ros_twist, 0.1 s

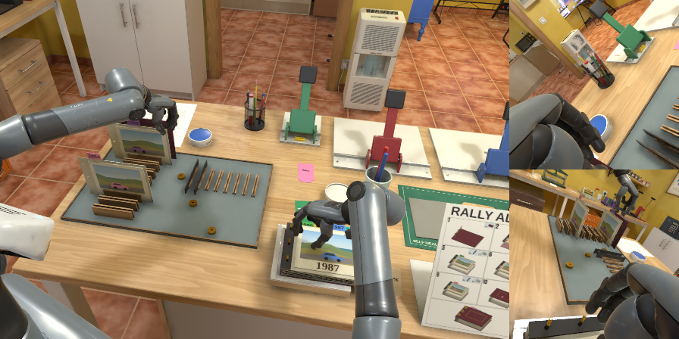R 616 -148 122, -19 21 -96, 26 95 15, 36, tips 17 20 124, 26 73 125, 6 73 125, -13 40 66. L 712 363 201, 5 2 -100, -100 3 -5, 13, tips 16 -32 123, 25 -62 125, 6 -61 125, -13 -40 67. Base. Camera 12 -329 870, 66 37 -65, 50 -86 3

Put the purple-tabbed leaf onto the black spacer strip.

right_twist: {linear: {x: -0.003, y: -0.046, z: 0.015}, angular: {x: 0.10, y: 0.29, z: -0.66}}
right_gripper: {position: 0.037}
right_thumb: {thumb_x: 0.000, thumb_y: 0.000, thumb_z: 0.000}
right_index: {index_x: 0.000, index_y: 0.000, index_z: 0.000}
right_middle: {middle_x: 0.000, middle_y: 0.000, middle_z: 0.000}
right_ring: {ring_x: 0.000, ring_y: 0.000, ring_z: 0.000}
left_twist: {linear: {x: 0.019, y: 0.179, z: 0.034}, angular: {x: 0.00, y: -0.05, z: 0.72}}
left_gripper: {position: 0.014}
left_thumb: {thumb_x: 0.000, thumb_y: 0.000, thumb_z: 0.000}
left_index: {index_x: 0.000, index_y: 0.000, index_z: 0.000}
left_middle: {middle_x: 0.000, middle_y: 0.000, middle_z: 0.000}
left_ring: {ring_x: 0.000, ring_y: 0.000, ring_z: 0.000}
cmd_vel: {linear: {x: 0.000, y: 0.000}, angular: {z: 0.00}}
